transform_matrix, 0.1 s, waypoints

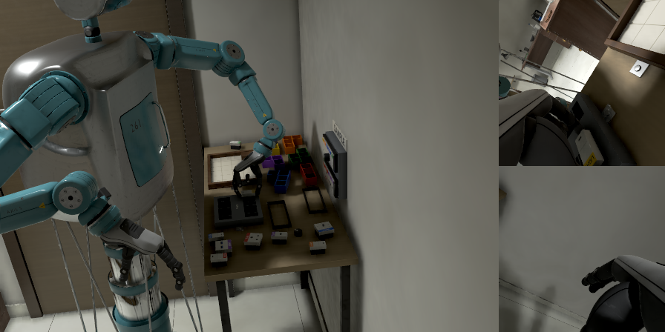R 276 -391 237, 0 0 -100, 100 0 0, 96, tips 15 -12 123, 21 106 124, 4 106 125. L 296 310 43, 8 -28 -96, 96 29 0, 31, tips 15 -15 124, 15 -78 125, 6 -44 64. Base. Camera 683 -1116 841, -23 87 -43, 97 21 -8
right matrix: -0.001 1.000 0.000 0.276 1.000 0.001 -0.001 -0.391 -0.001 0.000 -1.000 0.237; gripper: 0.096; thumb: 0.015 -0.012 0.123; index: 0.021 0.106 0.124; middle: 0.004 0.106 0.125
left matrix: -0.276 0.958 0.082 0.296 0.915 0.288 -0.283 0.310 -0.295 -0.003 -0.956 0.043; gripper: 0.031; thumb: 0.015 -0.015 0.124; index: 0.015 -0.078 0.125; middle: 0.006 -0.044 0.064
base: 0.000 0.000 0.000

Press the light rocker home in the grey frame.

left matrix: -0.287 0.955 0.077 0.314 0.951 0.294 -0.100 0.312 -0.118 0.045 -0.992 0.062; gripper: 0.032; thumb: 0.015 -0.014 0.124; index: 0.015 -0.079 0.125; middle: 0.006 -0.044 0.074
